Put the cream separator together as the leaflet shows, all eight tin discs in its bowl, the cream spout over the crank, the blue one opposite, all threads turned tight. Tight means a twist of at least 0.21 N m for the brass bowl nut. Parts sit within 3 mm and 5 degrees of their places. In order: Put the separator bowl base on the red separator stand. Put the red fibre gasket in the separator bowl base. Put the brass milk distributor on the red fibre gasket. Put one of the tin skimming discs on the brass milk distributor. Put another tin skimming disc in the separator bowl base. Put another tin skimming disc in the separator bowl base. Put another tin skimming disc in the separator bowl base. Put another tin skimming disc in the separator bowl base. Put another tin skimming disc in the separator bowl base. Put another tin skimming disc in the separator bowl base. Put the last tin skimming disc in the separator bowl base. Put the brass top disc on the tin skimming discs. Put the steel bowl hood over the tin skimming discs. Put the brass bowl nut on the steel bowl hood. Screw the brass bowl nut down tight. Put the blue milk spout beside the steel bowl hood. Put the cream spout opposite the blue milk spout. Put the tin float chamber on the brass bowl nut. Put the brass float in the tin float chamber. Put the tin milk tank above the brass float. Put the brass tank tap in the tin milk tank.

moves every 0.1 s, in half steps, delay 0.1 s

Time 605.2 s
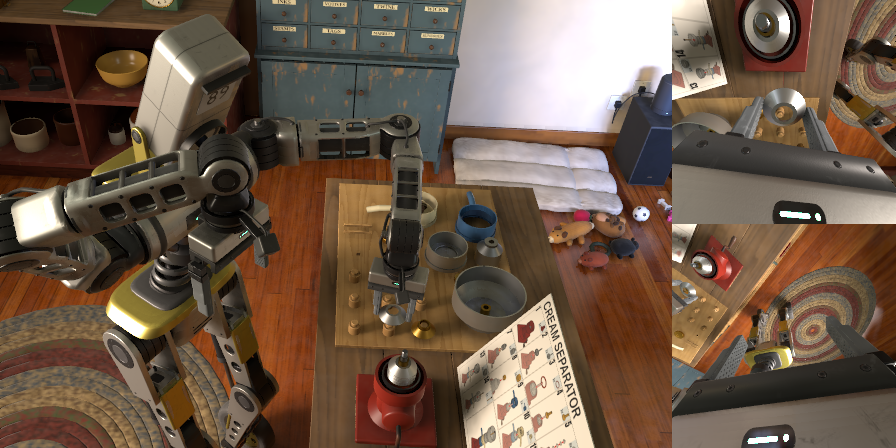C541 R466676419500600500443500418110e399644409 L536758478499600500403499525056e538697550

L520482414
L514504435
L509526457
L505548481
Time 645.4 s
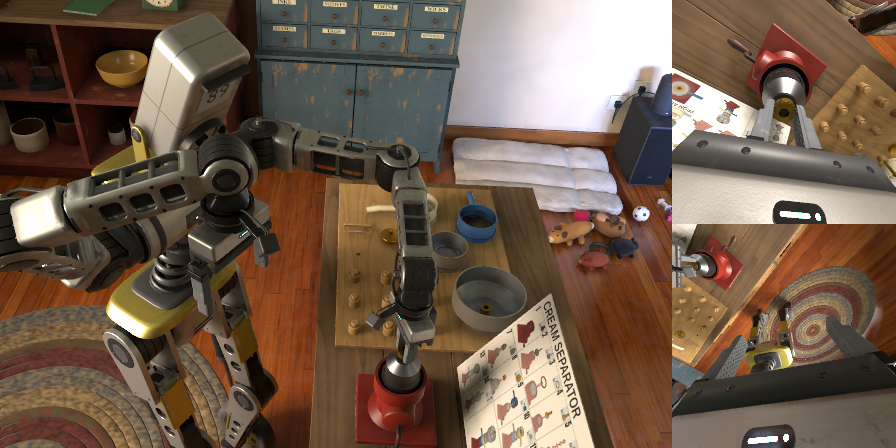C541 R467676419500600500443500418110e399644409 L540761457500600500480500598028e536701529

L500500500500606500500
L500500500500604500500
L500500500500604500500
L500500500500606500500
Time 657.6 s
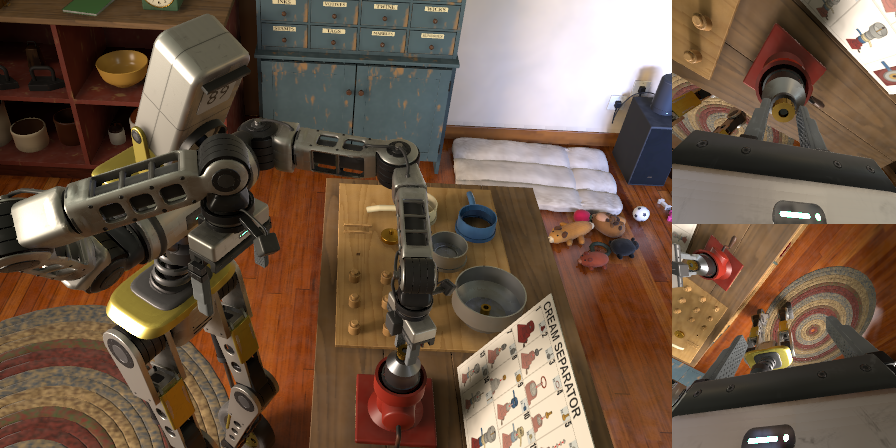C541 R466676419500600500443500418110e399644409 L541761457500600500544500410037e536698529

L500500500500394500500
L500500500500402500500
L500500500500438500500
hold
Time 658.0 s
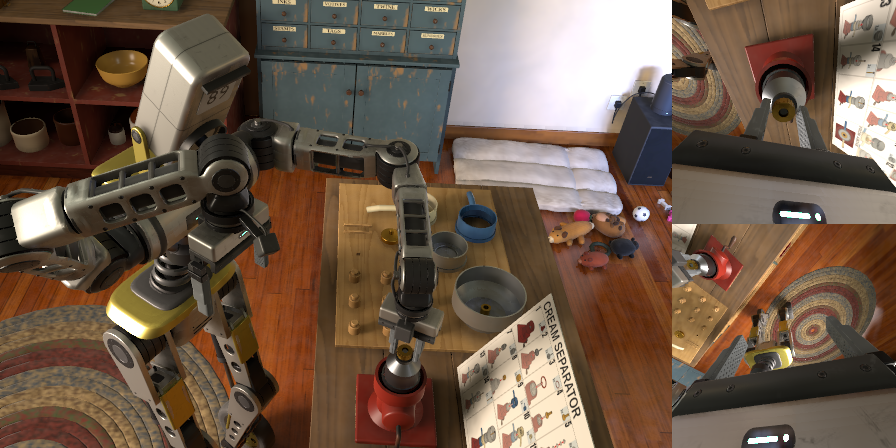C541 R466676419500600500443500418110e399644409 L540761457500600500594500465037e536698529

hold
L500500500500500500488
hold
hold
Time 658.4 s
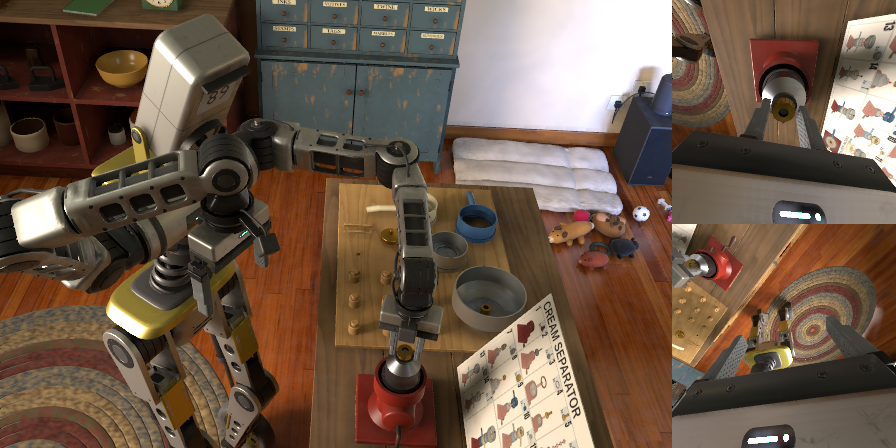C541 R466676419500600500443500418110e399644409 L540761457500600500597500475036e536698529

hold
L500500500500508500500
L500500500500544500496
L500500500500582500500
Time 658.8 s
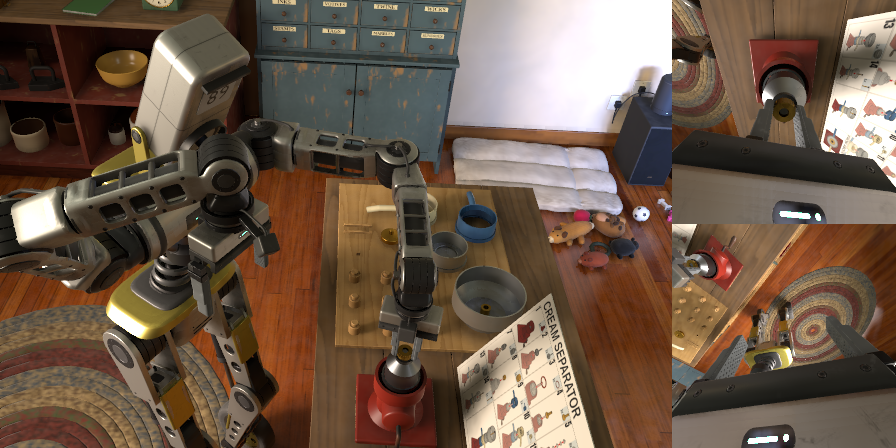C541 R466676419500600500443500418110e399644409 L540761457500600500595500470028e536698529

L500500500500600500500e500496500
L500500500500604500500
L500500500500606500500
L500500500500606500500
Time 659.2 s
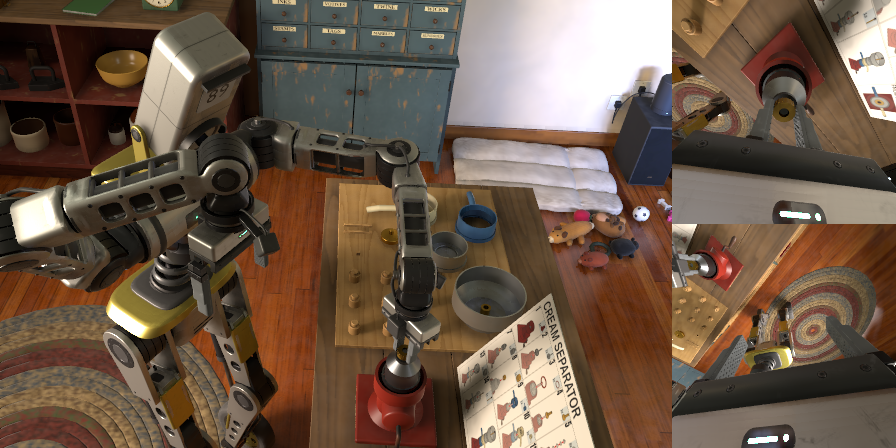C541 R466676419500600500443500418110e399644409 L540761457500600500551500414028e536698529

L500500500500604500500
L500500500500604500500
L502500499500606500500
L502500499500606500500
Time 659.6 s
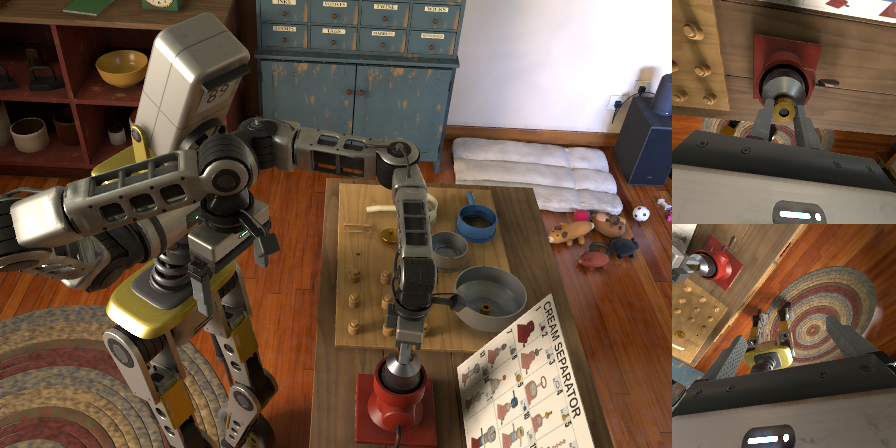C541 R466676419500600500443500418110e399644409 L540761457500600500477500403028e536699529

L500500500500606500500
L500500500500606500500
L500500500500604500500
L500500500500604500500
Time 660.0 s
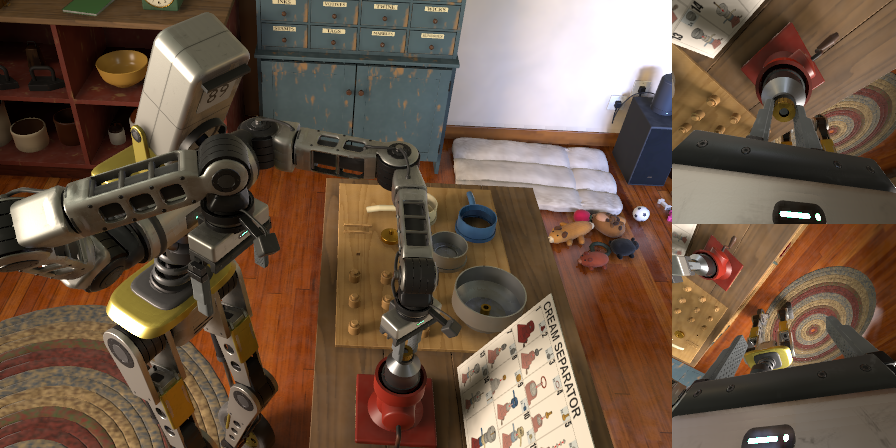C541 R466676419500600500443500418110e399644409 L540761457500600500415500447028e536700529

L500500500500606500500
L502500499500606500500
L502500499500606500500e499494498
L500500500499604498500
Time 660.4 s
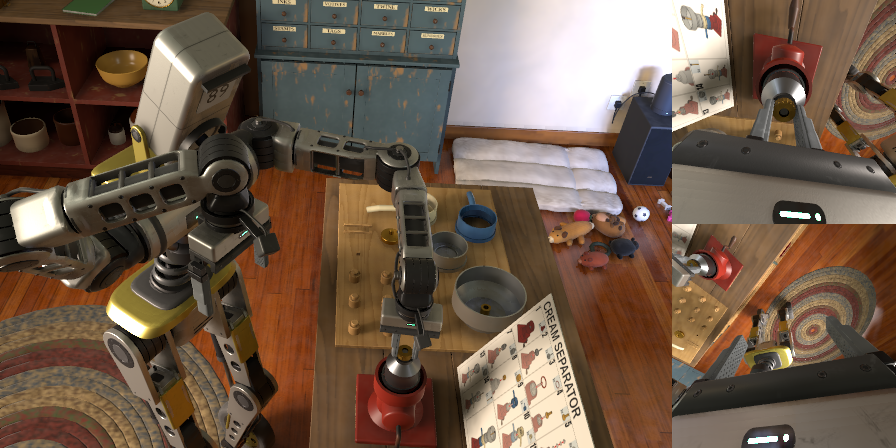C541 R466676419500600500443500418110e399644409 L540761457500600500402499521028e536700529

L500500500499604498500
L502500499500606500500
L502500499500606500500
L500500500500606500500
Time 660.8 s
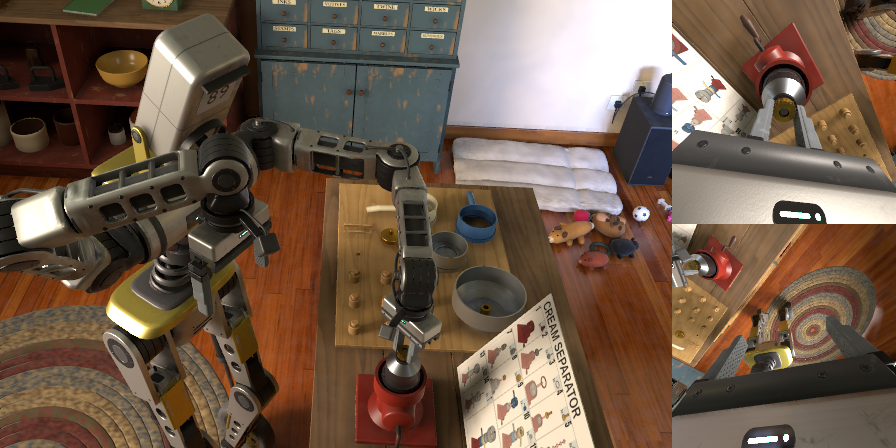C541 R466676419500600500443500418110e399644409 L540761457500600500445500583028e536700529

L500500500500606500500
L500500500500604500500
L500500500500604500500
L500500500500606500500
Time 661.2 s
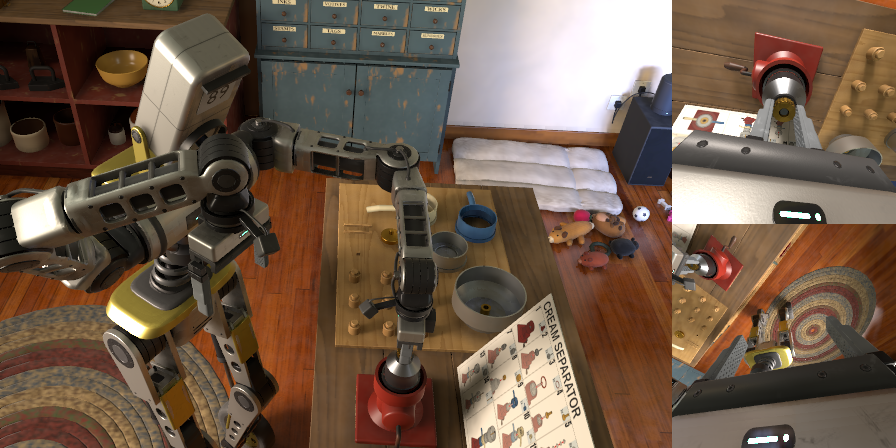C541 R466676419500600500443500418110e399644409 L540761457500600500518500598028e536701529

L500500500500606500500
L500500500500606500500
L500500500500606500500
L500500500500598500500e499494496
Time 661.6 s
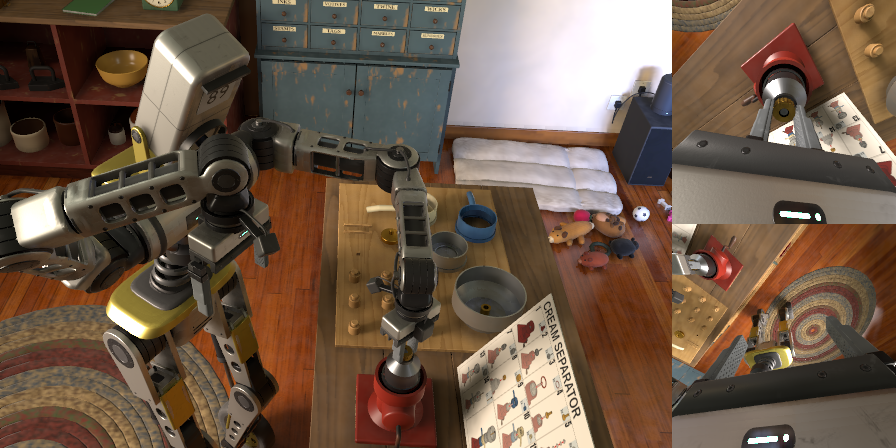C541 R466676419500600500443500418110e399644409 L540761457500600500582500557028e536701529

L500500500500562500500
hold
L500500500500504500500
hold
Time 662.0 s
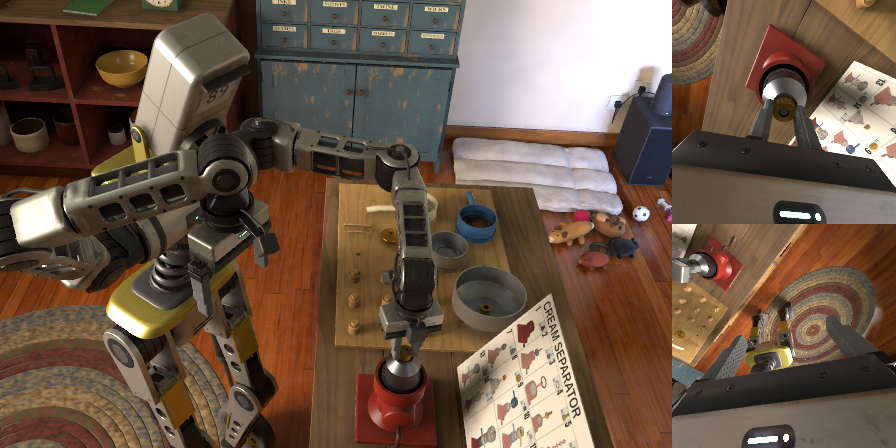C541 R466676419500600500443500418110e399644409 L540761457500600500597500523028e536701529

hold
L500500500500500500510
L500500500500500500509
hold
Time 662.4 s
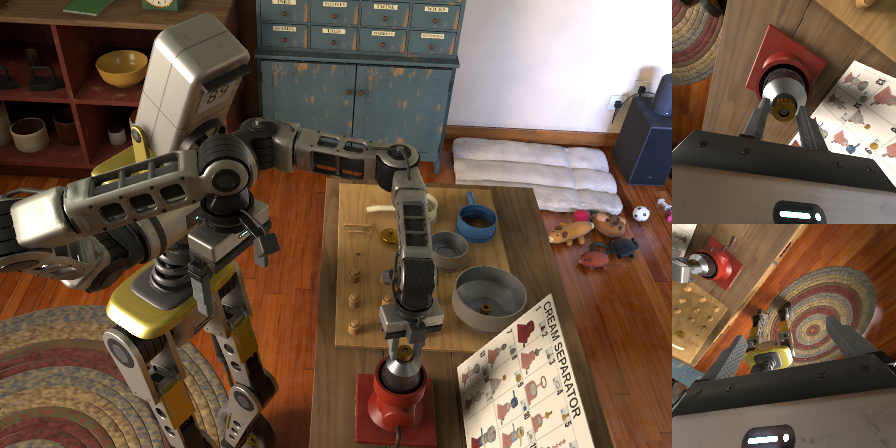C541 R466676419500600500443500418110e399644409 L540761457500600500597500523038e536701529

hold
L500500500500492500500
L500500500500456500500
L500500500500418500500
L500500500500398500500
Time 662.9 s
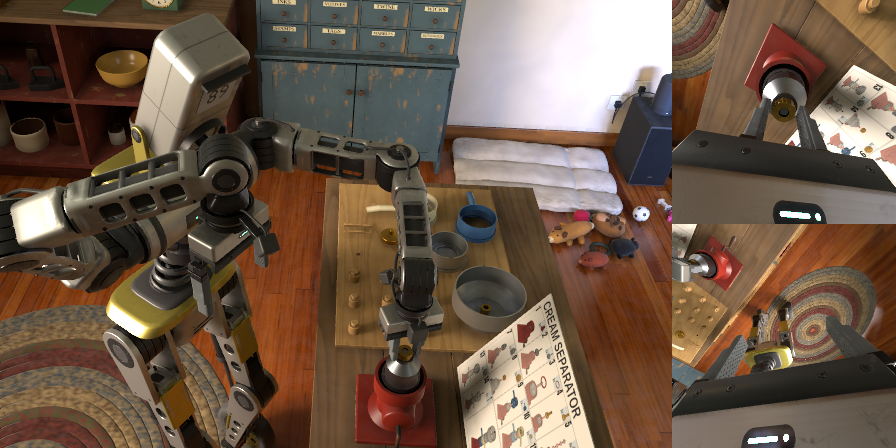C541 R466676419500600500443500418110e399644409 L540761457500600500594500535037e536701529

L500500500500394500500
L500500500500392500500
L500500500500392500500
L500500500500394500500
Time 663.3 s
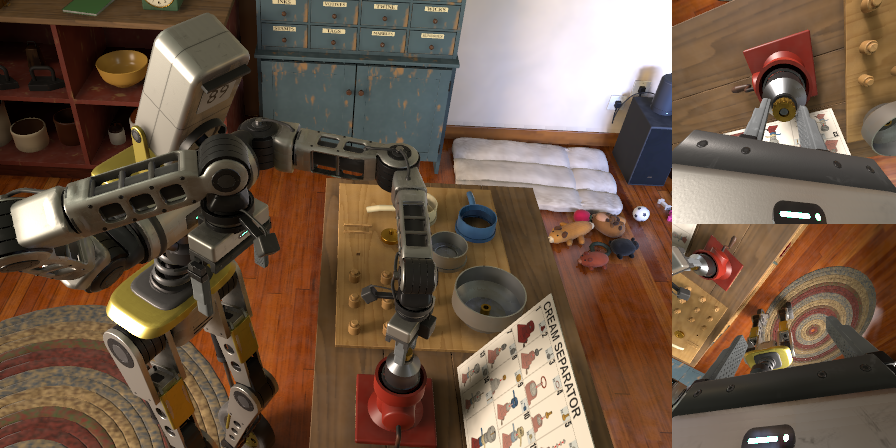C541 R466676419500600500443500418110e399644409 L540761457500600500543500590037e536701529

L500500500500394500500
L500500500500394500500
L500500500500394500500e500492503
L500500500500394500500
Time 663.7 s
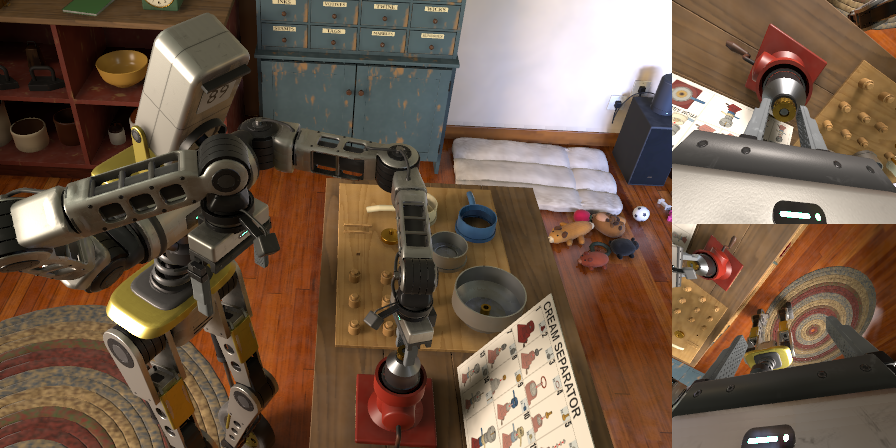C541 R466676419500600500443500418110e399644409 L540761457500600500467500594037e536701529

L500500500500392500500
L500502500500392500500
L500500500500394500500
L500500500500394500500
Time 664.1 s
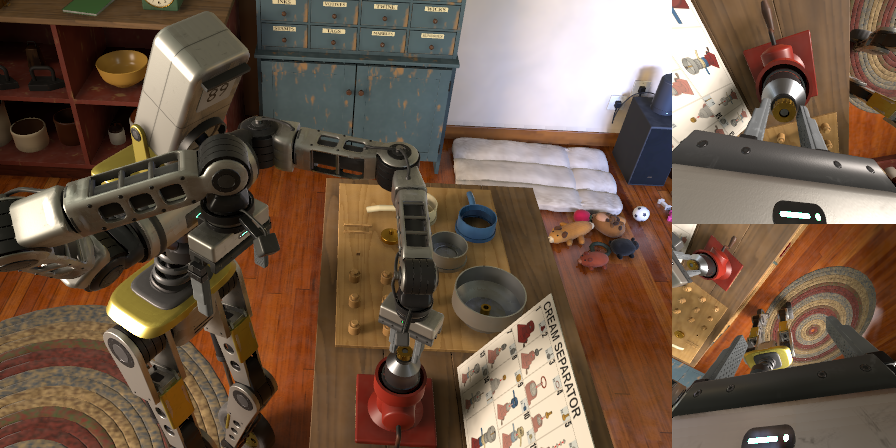C541 R466676419500600500443500418110e399643409 L540761457500600500410500543037e536700529

L500500500500394500500
L500500500500394500500
L500500500500392500500
Re500502500 L500500500500392500500e500492500
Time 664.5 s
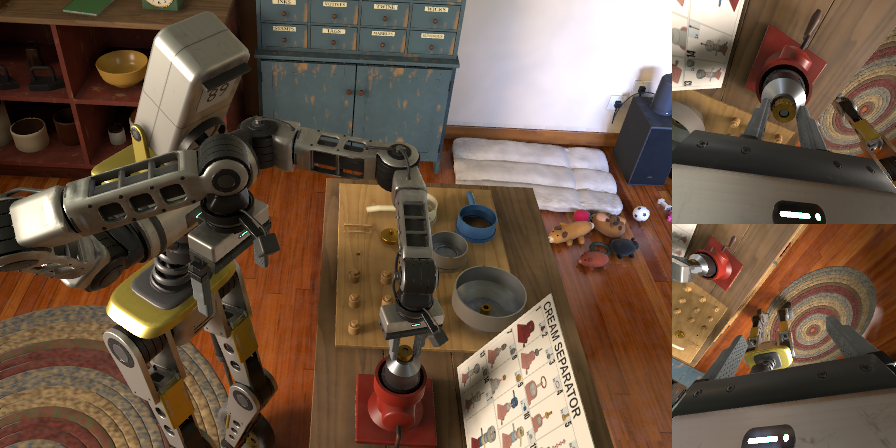C541 R466676419500600500443500418110e399643409 L540761457500600500406500467037e536700529

L500500500500394500500
L500500500500394500500
L500500500500394500500
L500500500502394499500
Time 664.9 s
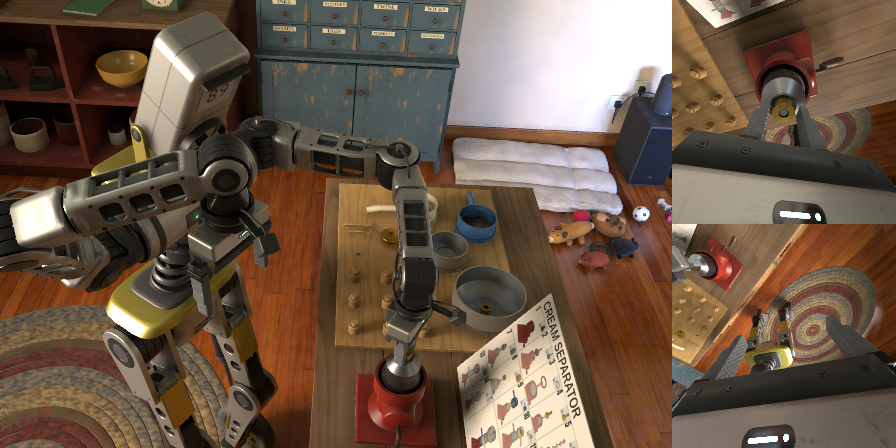C541 R466676419500600500443500418110e399644409 L540761457500600500457500410037e536699529

L500500500502394499500
L500500500500392500500
L500500500500392500500
L500500500500394500500
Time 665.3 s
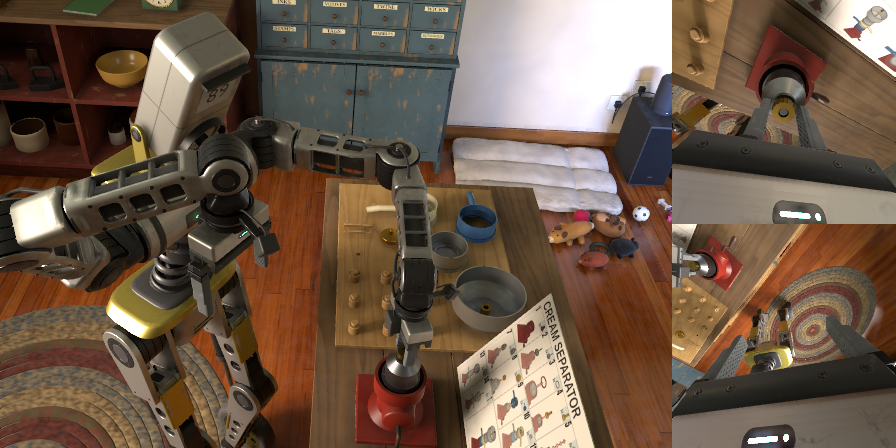C541 R466676419500600500443500418110e399644409 L540761457500600500533500406037e536699529

L500500500500402500500e499492496
L500500500500436500500
hold
hold
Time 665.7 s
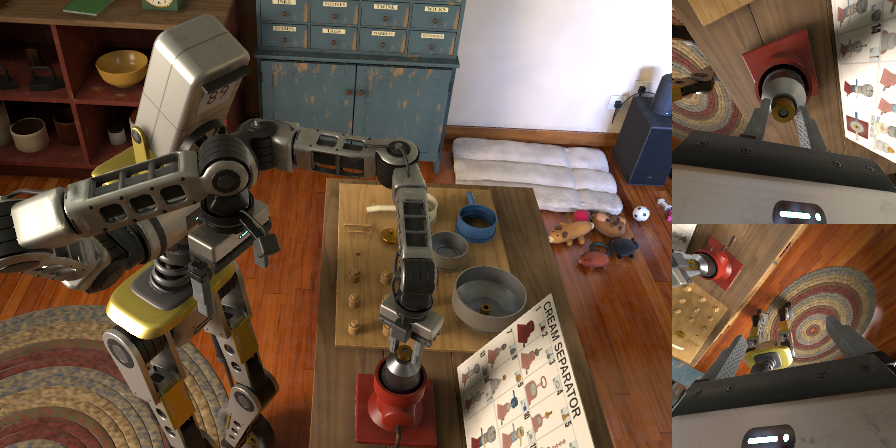C541 R466676419500600500443500418110e399644409 L540762457500600500584500446037e536698529

L500500500500500500481
hold
hold
hold
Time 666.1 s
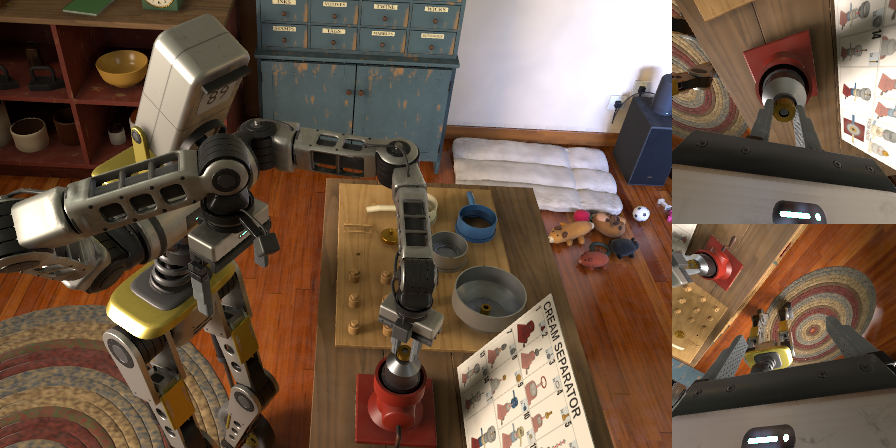C541 R466676419500600500443500418110e399644409 L540761457500600500585500447028e536698529

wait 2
L500500500500546500500
L500500500500590500500
L500500500500608500500
L500500500500610500500
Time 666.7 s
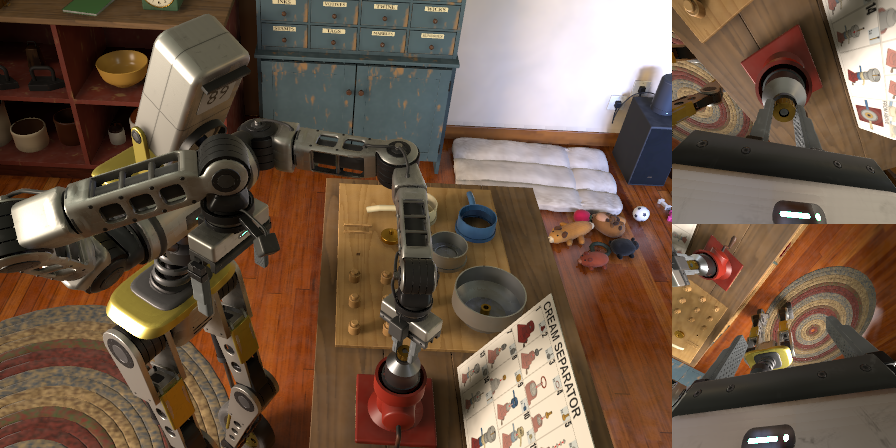C541 R466676419500600500443500418110e399644409 L540761457500600500564500423028e536698529

L500500500500610500500
L500500500500610500500
L500500500500610500500
L500500500500610500500
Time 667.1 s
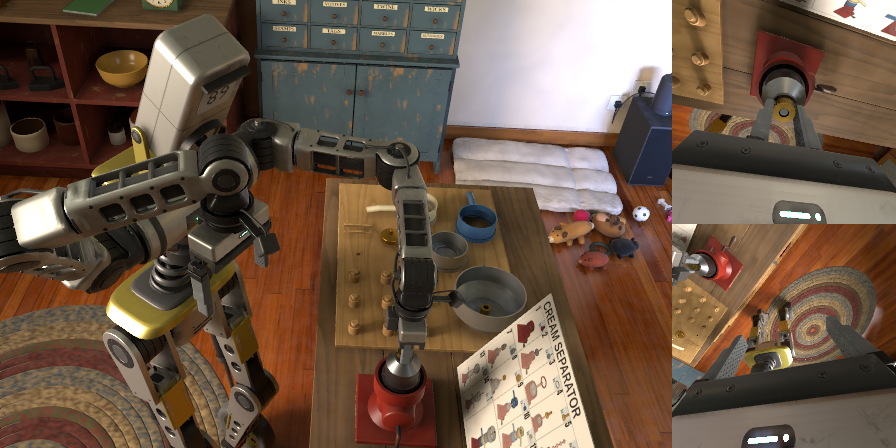C541 R466676419500600500443500418110e399644409 L540761457500600500489500401028e536699529

L500500500500610500500
L500500500500610500500e500498500
L502500499500610500500
L502500499500610500500
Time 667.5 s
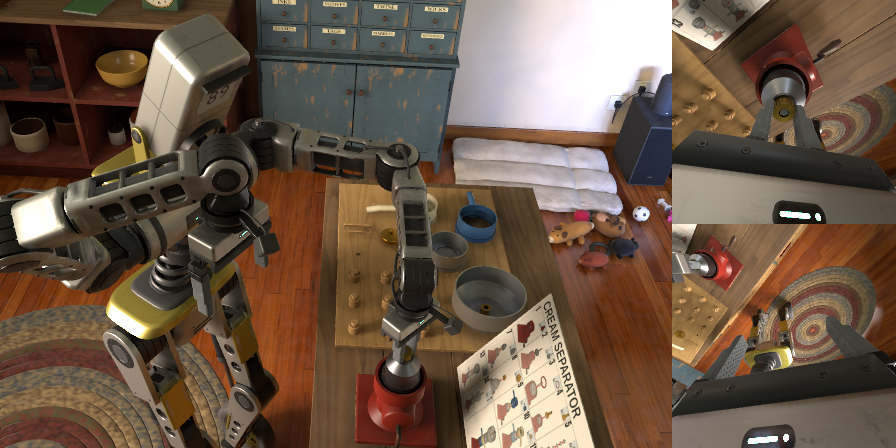C541 R466676419500600500443500418110e399644409 L540762457500600500421500439028e536700529

L500500500500610500500
L500500500500610500500
L500500500500610500500
L500500500500610500500
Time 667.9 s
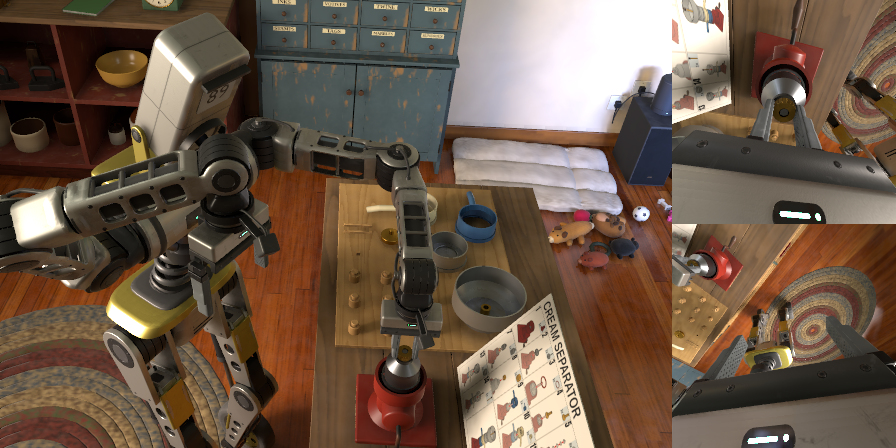C541 R466676419500600500443500418110e399644409 L540762457500600500401500515028e536700529

L500500500500612500500
L500500500500606500500
L500500500500582500500
L500500500500556500500
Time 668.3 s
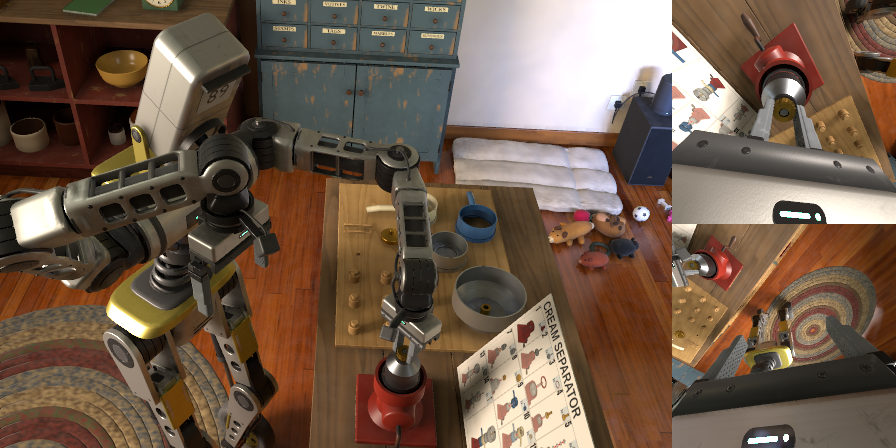C541 R466676419500600500443500418110e399644409 L540762457500600500442500582028e536701529

L500500500500544500500e499492498
L500500500500540500500
L500500500500540500500
L500500500500540500500
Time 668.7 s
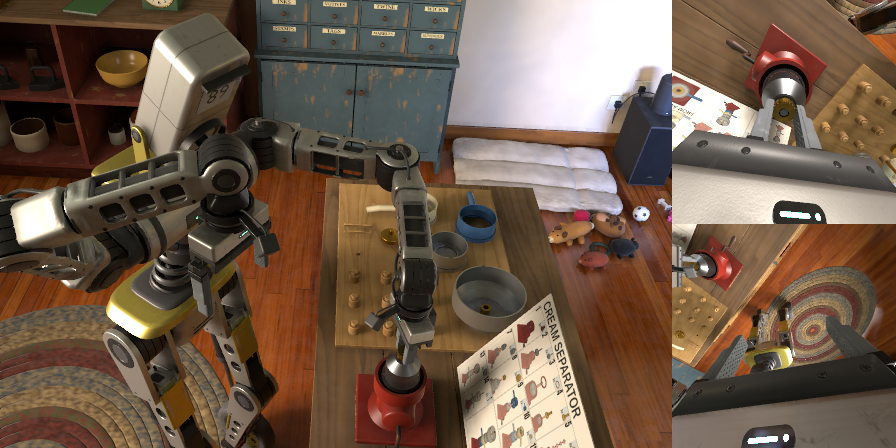C541 R466676419500600500443500418110e399644409 L540762457500600500475500597028e536700529

L500500500500540500500
L500500500500540500500
L500500500500540500500
L502500499500542500500
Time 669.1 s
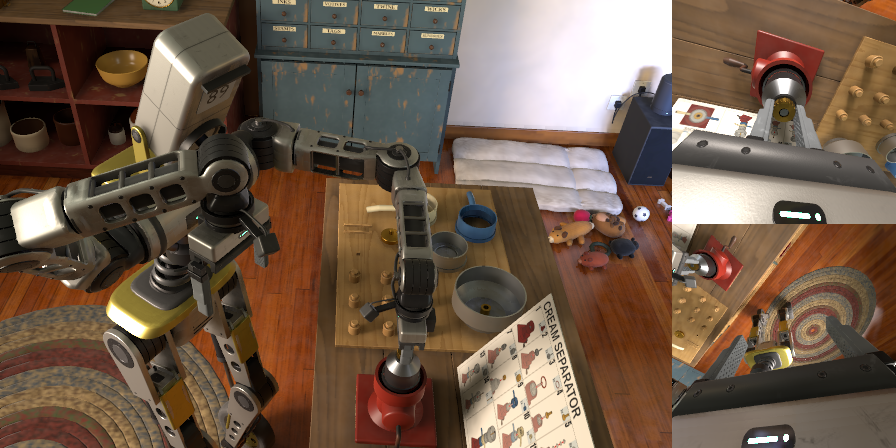C541 R466676419500600500443500418110e399644409 L540762457500600500505500600028e536700529

L500500500500542500500
L499500498500542500500
L500500500500542500500
L500500500500542500500
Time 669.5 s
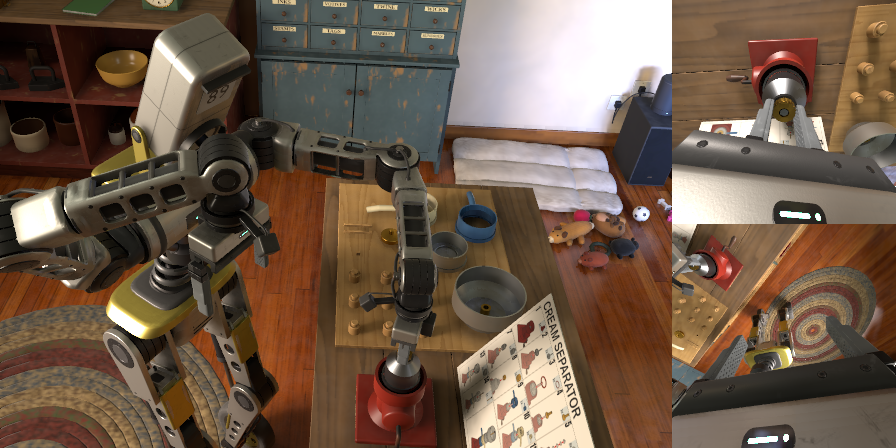C541 R466676419500600500443500418110e399644409 L540762457500600500534500594029e536701529

L500500500500540500500
L500500500500540500500
L500500500500540500500
L500500500500542500500
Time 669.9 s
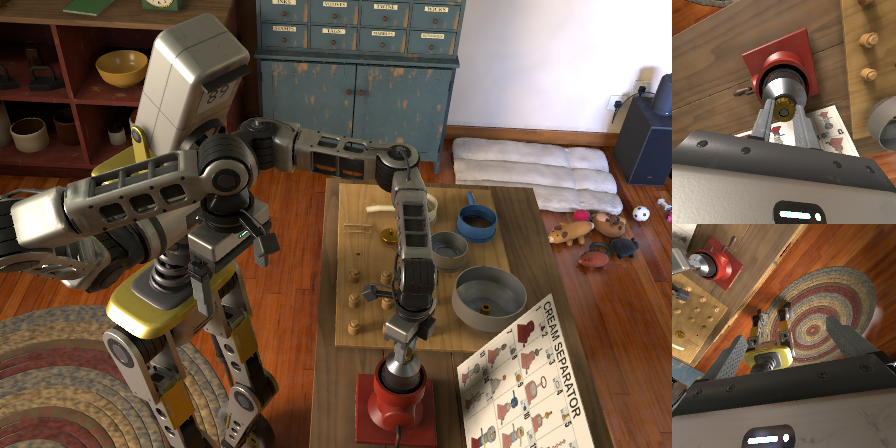C541 R466676419500600500443500418110e399644409 L540762457500600500560500580027e536701529

L500500500500542500500
L500500500500540500500
L500500500500532500500
L500500500500522500500
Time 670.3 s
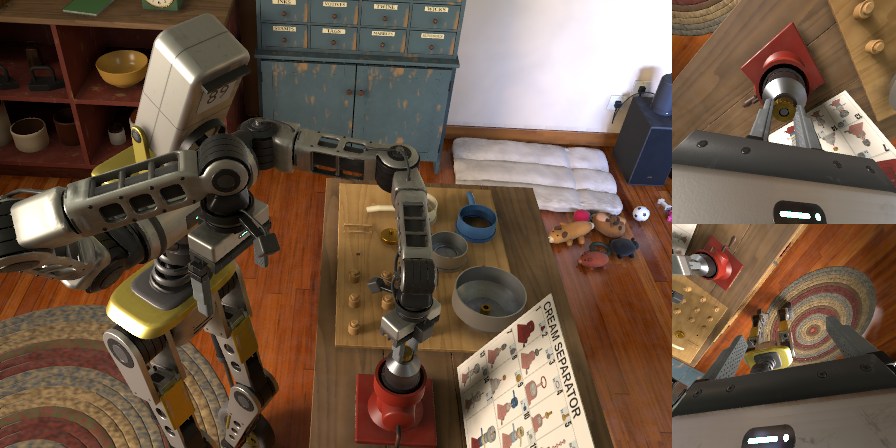C541 R466676419500600500443500418110e399644409 L540762457500600500580500559029e536701529

L500500500500516500500
L500500500500514500500
L500500500500514500500
L500500500500518500500
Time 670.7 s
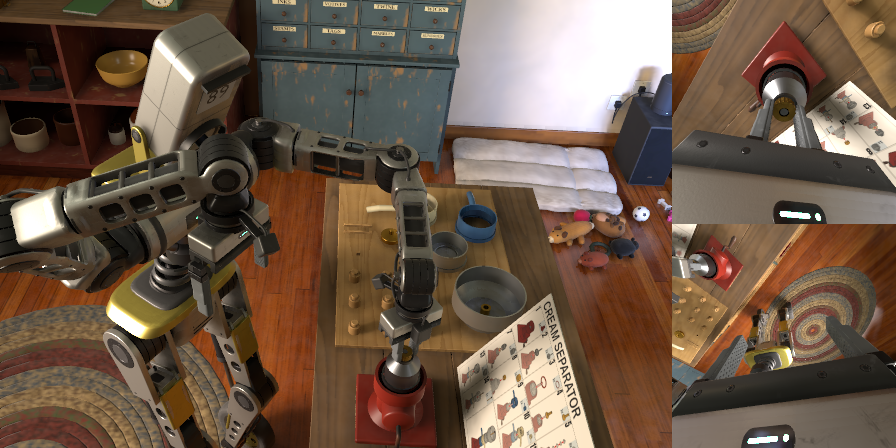C541 R466676419500600500443500418110e399644409 L540762457500600500588500548028e536701529

L500500500500526500500
L500500500500532500500
L500500500500524500500
hold
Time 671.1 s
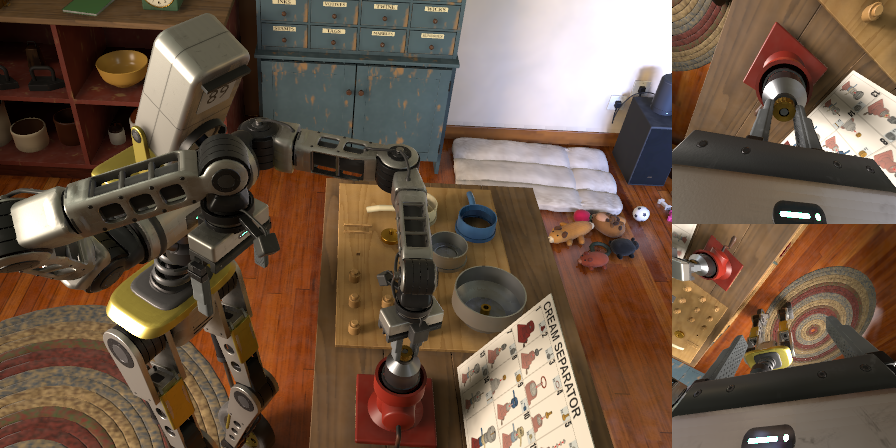C541 R466676419500600500443500418110e399644409 L540762457500600500595500532028e536701529

hold
L500500500500500500510
hold
L500500500500494500500
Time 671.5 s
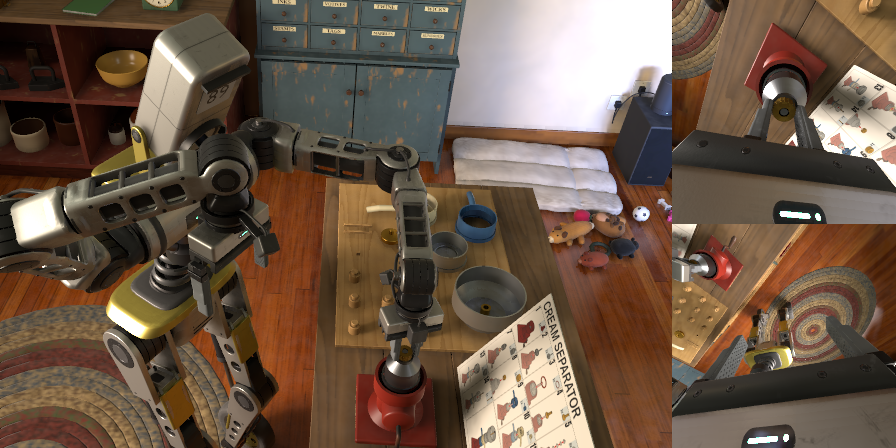C541 R466676419500600500443500418110e399644409 L540762457500600500596500528038e536701529

L500500500500462500500
L500500500500428500500
L500500500500412500500
L500500500500410500500e500494500
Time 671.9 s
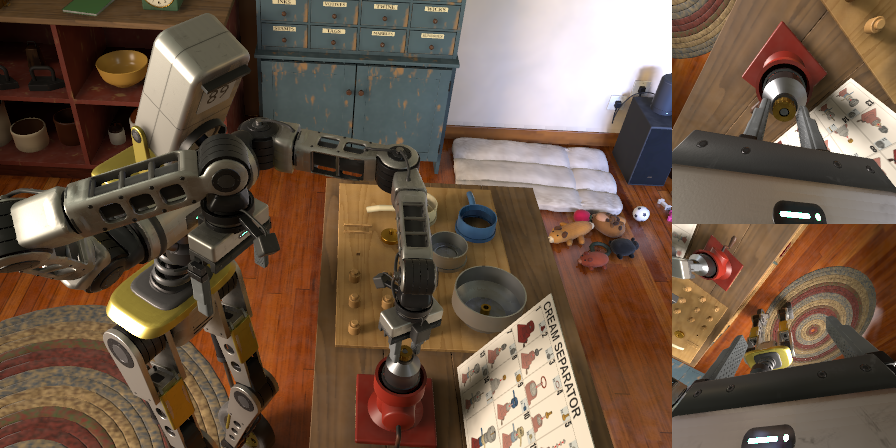C541 R466676419500600500443500418110e399644409 L540762457500600500585500553038e536701529

L500500500500410500500
L500500500500408500500
L500502500500408500500
L500500500500414500500
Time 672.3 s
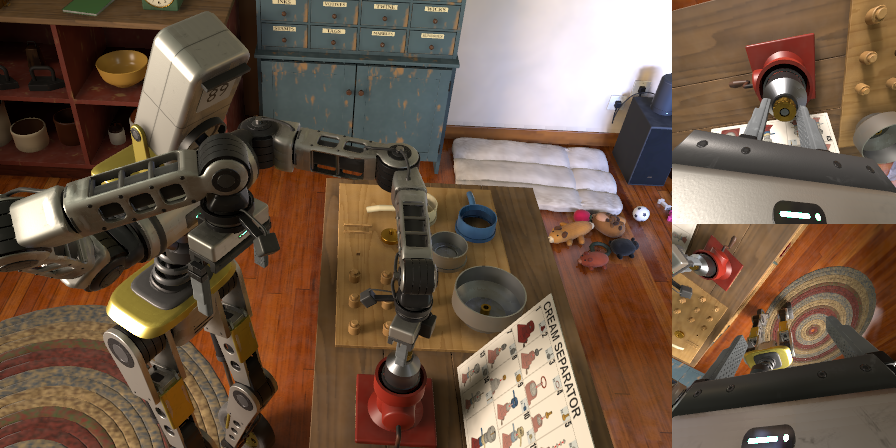C541 R466676419500600500443500418110e399644409 L540762457500600500534500594038e536701529

L500500500500446500500
L500500500500480500500
hold
L500500500500500500481
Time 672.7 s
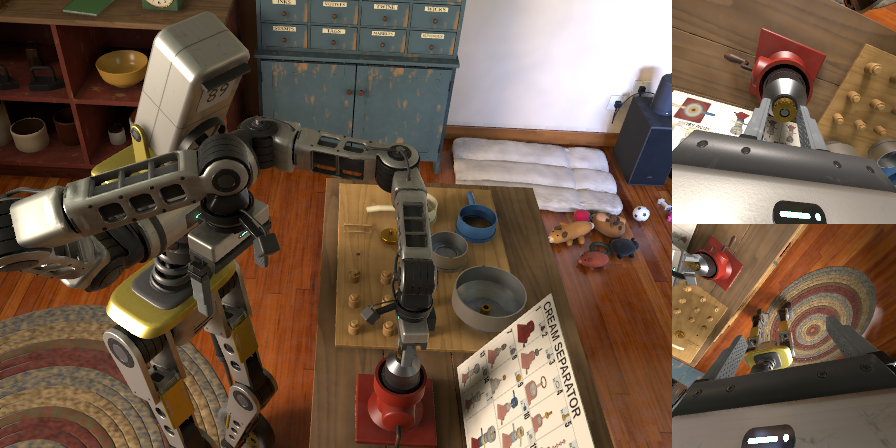C541 R466676419500600500443500418110e399644409 L540762457500600500493500600038e536701529

hold
hold
hold
hold
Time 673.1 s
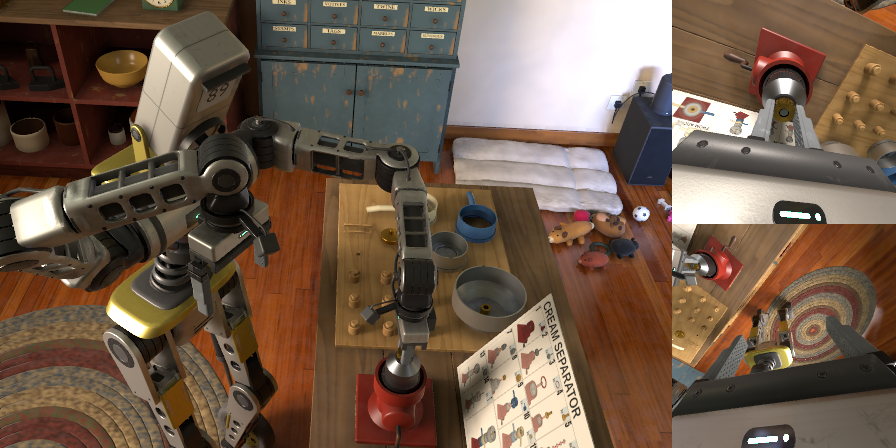C541 R466676419500600500443500418110e399644409 L540762457500600500493500600027e536701529

hold
L500500500500518500500
L500500500500534500500
L500500500500542500500
L500500500500542500500
L500500500500532500500
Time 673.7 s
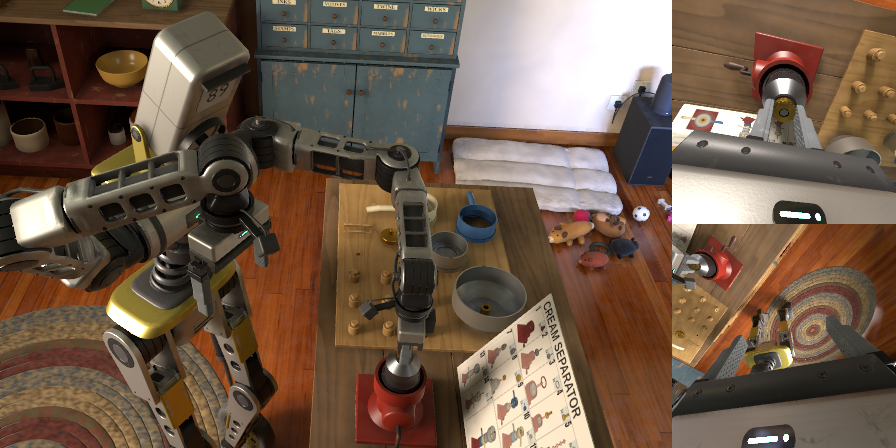C541 R466676419500600500443500418110e399644409 L540762457500600500512500599029e536701529

L500500500500522500500
L500500500500516500500
L500500500500514500500
L500500500500514500500
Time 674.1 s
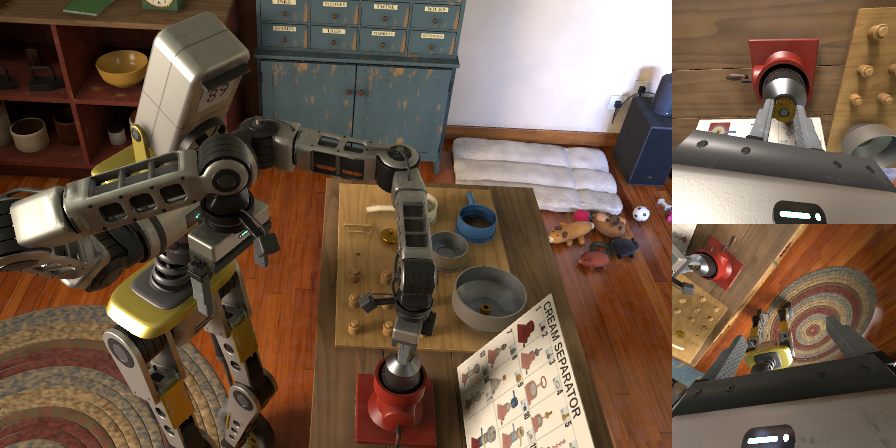C541 R466676419500600500443500418110e399644409 L540762457500600500529500596028e536701529

L500500500500516500500
L500500500500526500500
L500500500500536500500
L500500500500540500500
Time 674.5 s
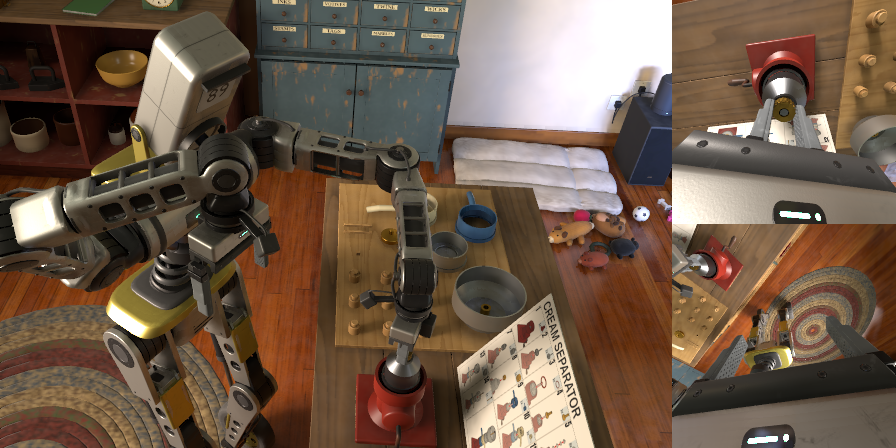C541 R466676419500600500443500418110e399644409 L540762457500600500542500591028e536701529

L500500500500540500500
L500500500500540500500
L500500500500540500500
L500500500500542500500
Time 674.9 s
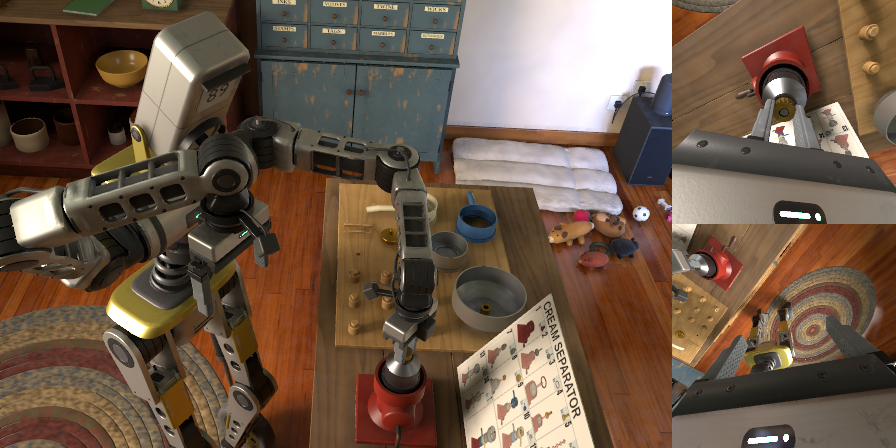C541 R466676419500600500443500418110e399644409 L540762457500600500566500575027e536701529

L500500500500542500500
L500500500500532500500
L500500500500522500500
L500500500500516500500
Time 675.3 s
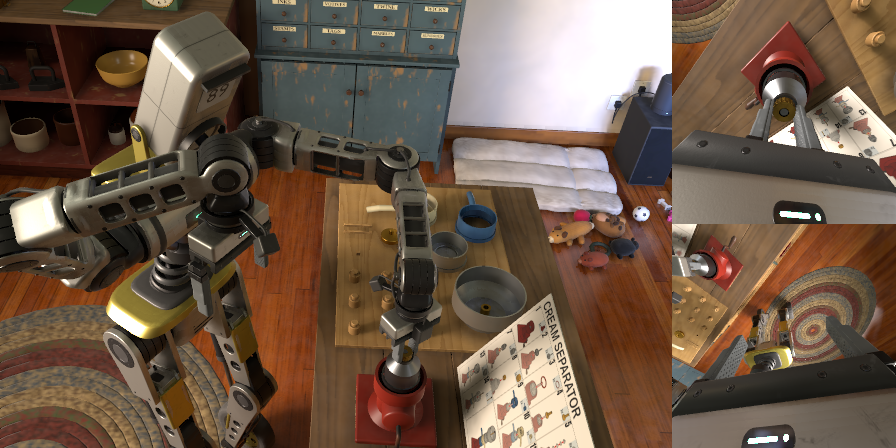C541 R466676419500600500443500418110e399644409 L540762457500600500584500555029e536701529

L500500500500514500500
L500500500500514500500
L500500500500516500500
L500500500500526500500
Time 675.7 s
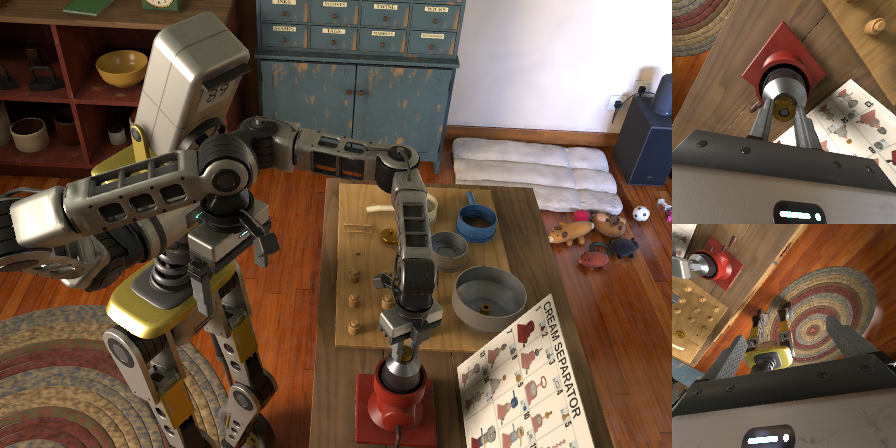C541 R466676419500600500443500418110e399644409 L540762457500600500589500546028e536702529

L500500500500534500500
L500500500500524500500
hold
hold
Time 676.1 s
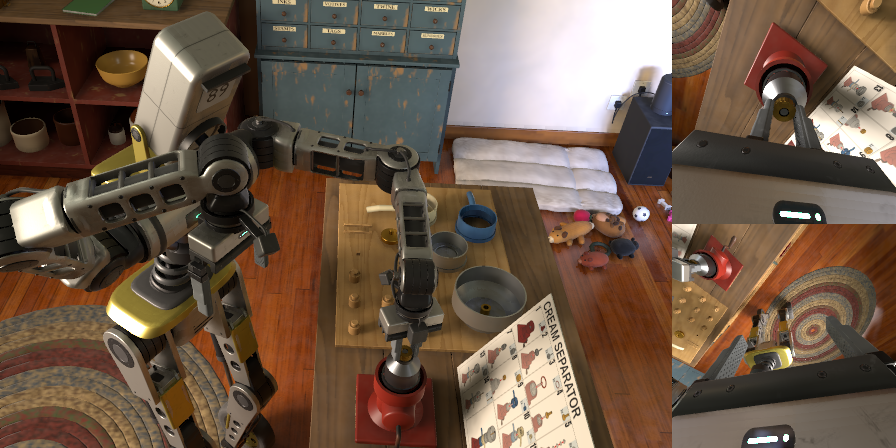C541 R466676419500600500443500418110e399644409 L540762457500600500596500529028e536702529

L500500500500500500510
hold
hold
hold
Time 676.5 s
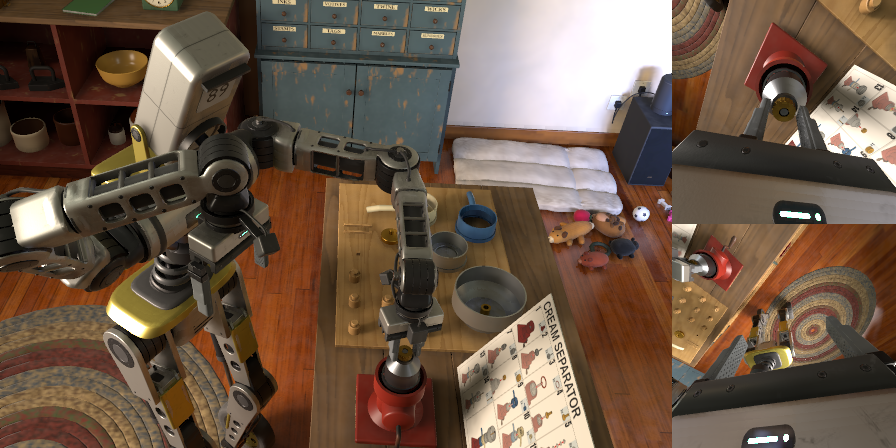C541 R466676419500600500443500418110e399644409 L540762457500600500596500528038e536702529

L500500500500494500500
L500500500500464500500
L500500500500430500500e502492499
L500500500500412500500
L500498500500408500500
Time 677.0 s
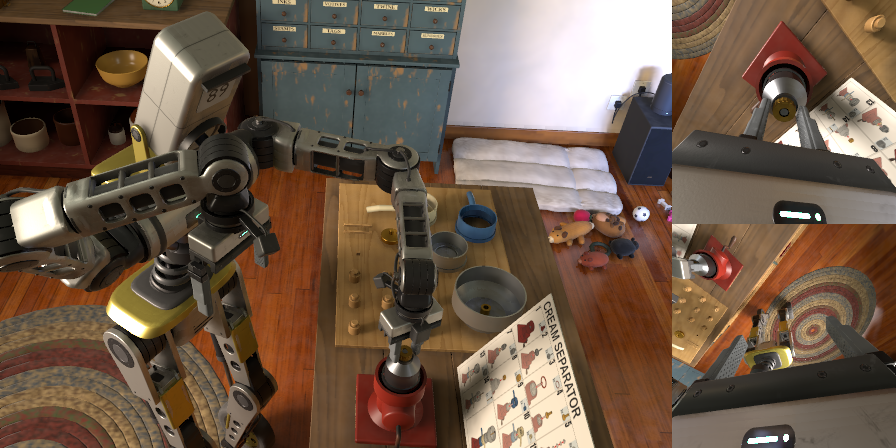C541 R466676419500600500443500418110e399644409 L540762457500600500585500552038e536701529

L498500501500408500500
L500500500500408500500
L501500502500408500500
L500500500500416500500
